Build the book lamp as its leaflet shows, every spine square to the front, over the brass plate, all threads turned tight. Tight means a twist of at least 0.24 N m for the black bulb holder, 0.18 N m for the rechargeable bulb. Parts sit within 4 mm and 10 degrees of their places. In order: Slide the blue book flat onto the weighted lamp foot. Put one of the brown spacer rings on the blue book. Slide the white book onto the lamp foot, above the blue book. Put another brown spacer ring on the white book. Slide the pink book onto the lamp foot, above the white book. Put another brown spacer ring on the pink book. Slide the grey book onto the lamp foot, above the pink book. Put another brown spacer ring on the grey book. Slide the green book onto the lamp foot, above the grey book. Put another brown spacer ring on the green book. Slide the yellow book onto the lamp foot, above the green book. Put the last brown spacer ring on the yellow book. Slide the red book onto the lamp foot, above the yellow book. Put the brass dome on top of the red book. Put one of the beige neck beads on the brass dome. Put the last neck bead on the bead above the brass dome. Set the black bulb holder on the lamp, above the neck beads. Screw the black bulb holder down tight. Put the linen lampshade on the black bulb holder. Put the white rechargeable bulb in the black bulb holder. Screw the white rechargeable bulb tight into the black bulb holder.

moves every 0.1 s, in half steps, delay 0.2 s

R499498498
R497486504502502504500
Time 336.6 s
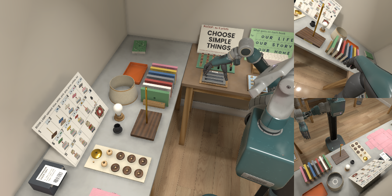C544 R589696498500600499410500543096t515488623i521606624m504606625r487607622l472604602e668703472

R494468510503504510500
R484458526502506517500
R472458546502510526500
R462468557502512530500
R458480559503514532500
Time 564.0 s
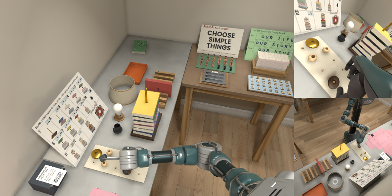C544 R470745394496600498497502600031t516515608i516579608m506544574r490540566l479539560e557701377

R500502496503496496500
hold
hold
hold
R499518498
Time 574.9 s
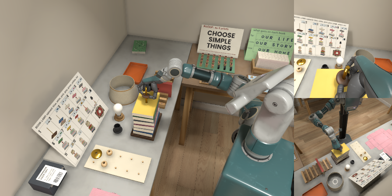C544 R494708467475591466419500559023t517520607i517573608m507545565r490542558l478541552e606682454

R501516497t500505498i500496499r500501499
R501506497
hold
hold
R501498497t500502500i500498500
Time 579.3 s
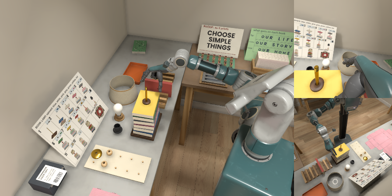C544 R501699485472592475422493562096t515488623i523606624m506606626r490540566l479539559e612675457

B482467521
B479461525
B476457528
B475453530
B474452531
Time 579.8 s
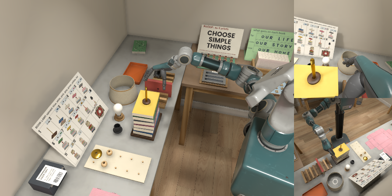C544 R506700488473592473418493557096t515488623i523606624m506606626r490540566l479539559e618675465

B474452531
B474453531
B476456529
B478460526
B481465523
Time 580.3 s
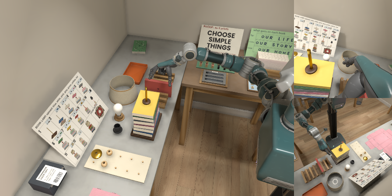C544 R514699494477592469411493546096t515488623i523606624m506606626r490540566l479539559e628675487

B485472519
B489479514
B492487509
hold
hold
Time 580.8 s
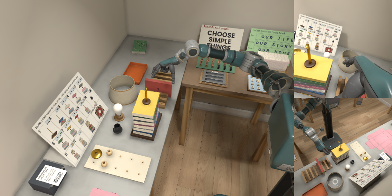C544 R517700497479592468409493540096t515488623i523606624m506606626r490540566l479539559e631675497

hold
R502500499
hold
hold
hold
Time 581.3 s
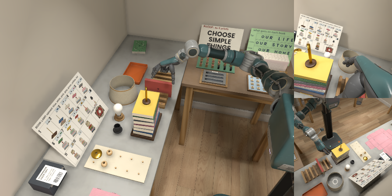C544 R517700497479592468409493540096t515488623i523606624m506606626r490540566l479539559e631675497

hold
hold
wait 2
R497500521503508501500t500509502i500497501m500497500
R494502546504518500500t500514502i500492501m500492500
R491508563506528499500t500516501i500489501m500489500
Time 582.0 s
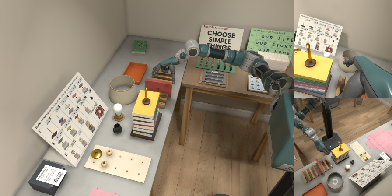C544 R517700499478593469410493542096t515490623i523605625m506606626r490540566l479539559e631675497

R491514567505536497500t500512500i500488500m500489500
R491520563504538496500t499511500i500489500m500489500
R493522553504540494500t499512500i500489500m500488500
R495524543504540491500t500515500i500489500m500488500
R497522538503538492500t500512500i500489500m500488500
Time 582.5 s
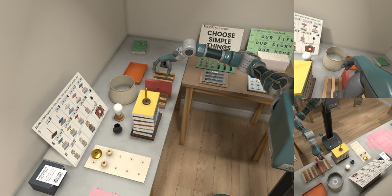C544 R515704516474594480426494567059t515512625i523586626m506587626r490540566l479539559e627677497

R497520535502538490500t500509500i500489500m500488500
R497520530502538490500t500502500i500489500m500488500
R497518526502540490500t500503500i500494500m500494500
R497518521501538488500t500500499i500499499m500499499
R497516517501538488500t501509498i500496499m500496498r500500499l500500499
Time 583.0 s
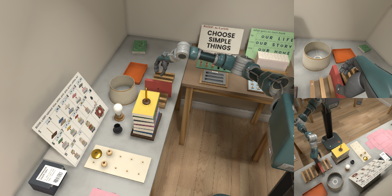C544 R514710526477597489453499588030t515524625i523569626m506569626r490540566l479539559e618680495

R498516514503538487500t500501500i500498500m500498500r500501500l500500501
R500514513503538487500t501506499i500497500m500497500r500500499l500500499
R499512512501538488500t501514496i499493498m500493498r500500497l500500498
R500512509501538488500t500497500i500501500m500501500r500500501l501500500
R499512507500536487500t499492502l500500501
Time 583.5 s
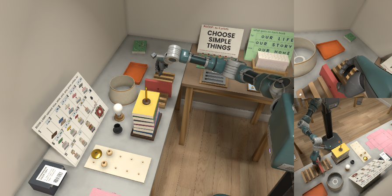C544 R513715530485599496486501599015t516534623i523564625m506565624r490540565l478539558e606682491

R500510504500536487500r500500502
R498508501500536487500
R500506500501532488500
R499504498502526490500
R501504497501518493500
